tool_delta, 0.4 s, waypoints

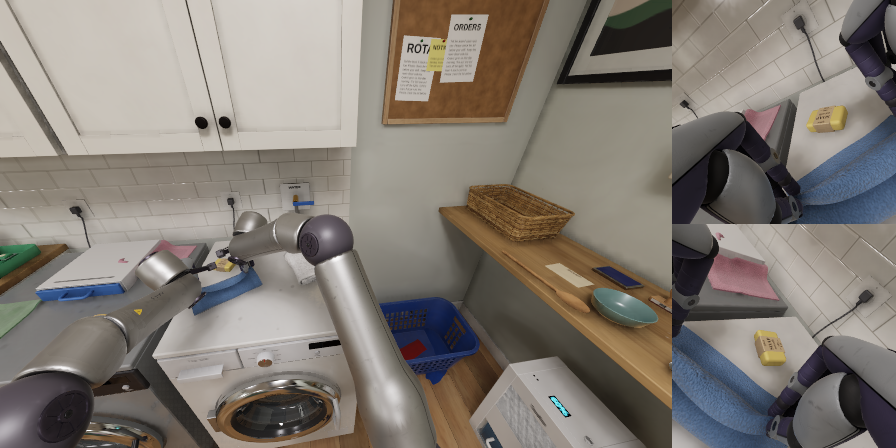R -321 529 602, -2 100 2, -64 -3 77, 0, tips 17 41 137, 23 56 138, 6 56 138, -12 53 134. L -444 529 512, -7 98 16, 55 17 -82, 0, tips 17 -37 137, 23 -55 138, 5 -52 137, -12 -53 134. Camera 619, 0 51 86, 100 0 0

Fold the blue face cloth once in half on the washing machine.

R498537541499500500500t503533485i498481491m500490495r500500500 L497469546503501500500t503468486i498521491m500508496r500500500
